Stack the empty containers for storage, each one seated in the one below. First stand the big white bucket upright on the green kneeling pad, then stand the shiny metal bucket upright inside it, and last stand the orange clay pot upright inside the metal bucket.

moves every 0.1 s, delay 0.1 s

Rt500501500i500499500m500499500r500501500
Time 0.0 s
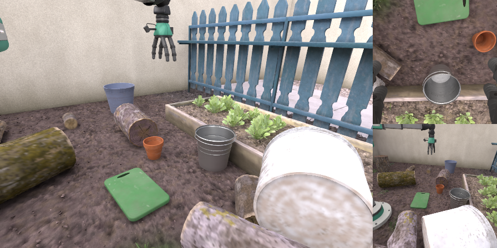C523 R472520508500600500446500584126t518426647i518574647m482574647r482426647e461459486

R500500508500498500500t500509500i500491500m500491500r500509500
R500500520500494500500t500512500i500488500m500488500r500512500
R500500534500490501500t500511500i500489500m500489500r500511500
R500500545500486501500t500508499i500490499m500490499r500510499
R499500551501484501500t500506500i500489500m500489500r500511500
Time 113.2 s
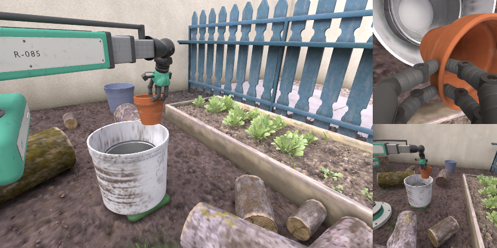C523 R459565484477593529441463572003t519499646i518517647m482515647r482496645e460508445

R449499492501491501500
R453502492497492499500
R459505494493493496500
R472506498491495493500
R485505502490498491500
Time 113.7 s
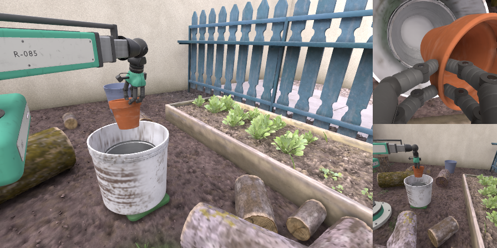C523 R436568480482597515429477566003t519499646i518517647m482515647r482496645e437508447

R493503504491500490500
R496501504493500491500
R498500503495500494500
R498500503498501497500
R499500501500501499500
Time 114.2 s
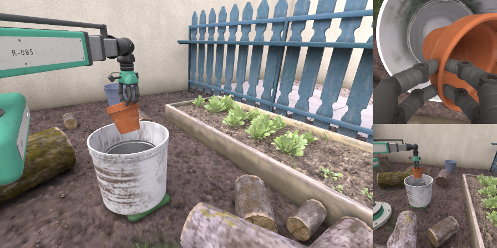C523 R434569482500600501427499568003t519499646i518517647m482515647r482496645e427508457

R500499500501500501500
hold
hold
R499500499501500502500
hold
R500500500e501505500
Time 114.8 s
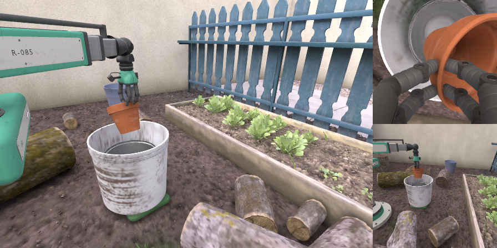C523 R433569481500600500427500568003t519498646i518517647m482515647r482496645e426508457

R500503500e501507500
R500506500e500511500
R500509500e501514500
R500513500e500515500
R500516499e500518500
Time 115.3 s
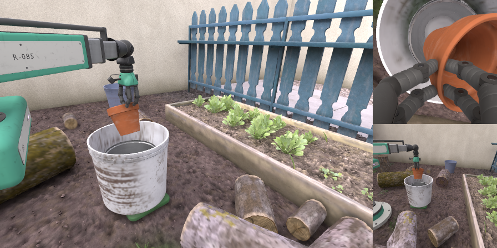C523 R433573482500600500427500568003t519498646i518517647m482515647r482496645e426512457

R500519499e500519500
R500522500e500520500
R500524500e500522500
R500524500e500521500
R500523499e501521500
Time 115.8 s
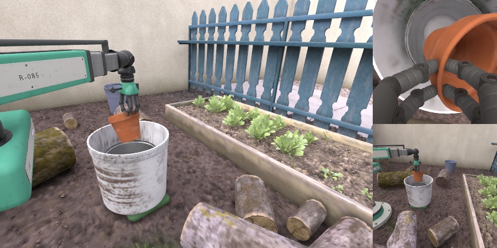C523 R433584482500600500427500568003t519498646i518517647m482515647r482496645e426524457

R500523499e501521500
R500524500e501521500
R501524500e501521501
R500524500e500521500
R500523500e500521500
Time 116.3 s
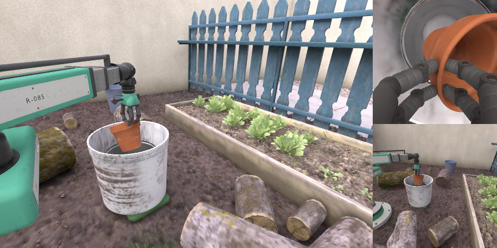C523 R434597482500600500427500568003t519498646i518517647m482515647r482496645e426536457

R500523500e500521500
R500523499e500521500
R500524499e500521500
R500524500e500521500
R500524500e501521500
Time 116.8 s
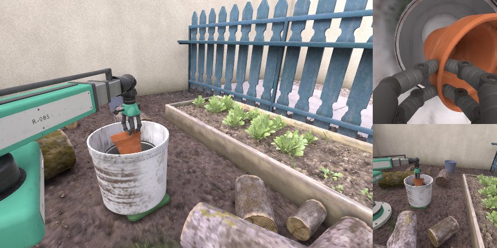C523 R433609481500600500427500568003t519498646i518517647m482515647r482496645e426549457

R500524500e500521500
R500525500e500521500
R500523500e500521500
R500523499e500521500
R501524499e501521500
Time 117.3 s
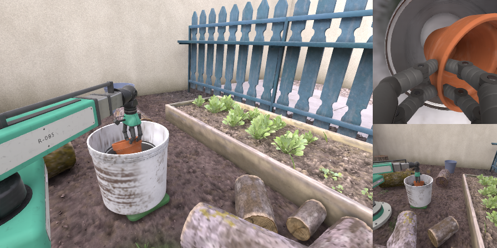C523 R433622482500600500427500568003t519498646i518517647m482515647r482496645e426561457

R501524500e501521500
R500524500e500521500
R500523500e500521500
R500524500e500521500
R500523500e500521500
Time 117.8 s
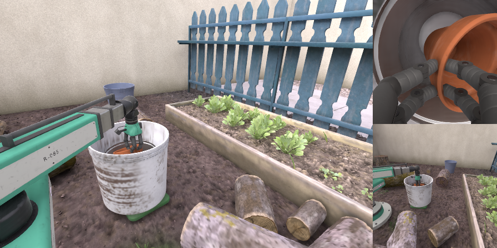C523 R434634482500600500427500568003t519498646i518517647m482515647r482496645e427574457

R500524500e500521500
R500524499e500521500
R500523499e500521500
R500524500e500521500
R500523500e500521501
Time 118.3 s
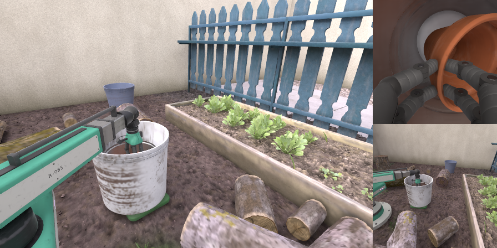C523 R433647481500600500427500568003t519498646i518517647m482515647r482496645e426586457

R500523500e500521500
R500523500e500521500
R500522500e500521500
R500519500e500521500
R500514500e501519499
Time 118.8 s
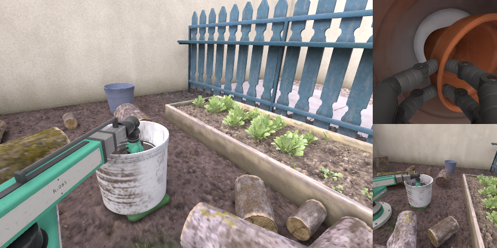C523 R433659482500600500427500568003t519498646i518517647m482515647r482496645e426599457

R500510500e501515499
R499509502e500512501
Re499508501
R500501501i500461471m500462471r500526486e500505501
Re499504501
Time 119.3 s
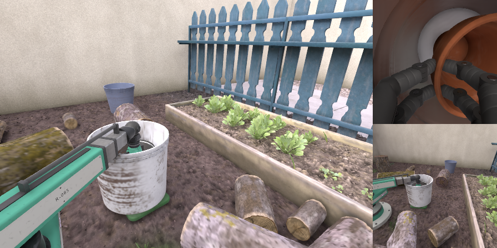C523 R434664481499600501427499568002t519497647i518515645m482512645r482495646e427602457

hold
hold
R500496500501500501500
hold
Rt499520489
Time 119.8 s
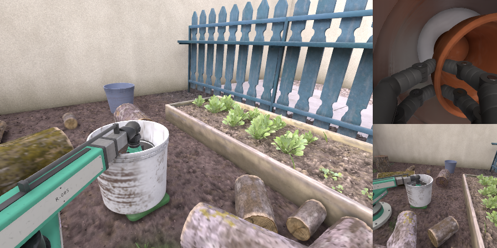C523 R433663482499600501427498568002t519497647i518515645m482513645r482495646e427601457

hold
hold
R500496500
hold
hold
